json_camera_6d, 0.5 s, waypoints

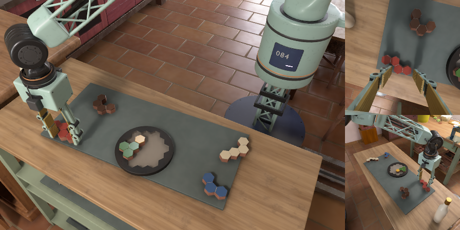R -356 61 950, 0 68 74, 94 25 -23, 78. Camera 787, 0 -68 -74
{"arm": {"position": [-0.356, 0.061, 0.950], "rotation": [0.336, -0.694, 0.637, 0.942, 0.248, -0.227], "gripper": 0.078}}

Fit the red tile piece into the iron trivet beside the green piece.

{"arm": {"position": [-0.356, 0.061, 0.950], "rotation": [0.336, -0.694, 0.637, 0.942, 0.248, -0.227], "gripper": 0.059}}
